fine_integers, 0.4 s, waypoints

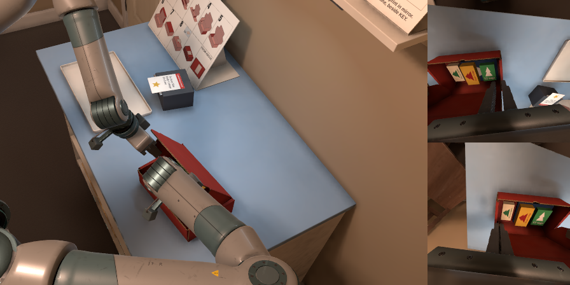R 541 -239 905, 46 -2 -89, 9 100 3, 2. L 552 -20 904, 44 -3 -90, 1 100 -3, 16. Base. Camera 106 -643 1900, 47 42 -78, 74 -67 8
54056,-23908,90495,1331,26595,88,195,55156,-2050,90376,17,26800,-423,1622,0,0,0

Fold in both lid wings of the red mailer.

54013,-23902,90391,1332,26683,125,0,52892,-359,94075,-787,28243,-1857,3997,-2,-8,2
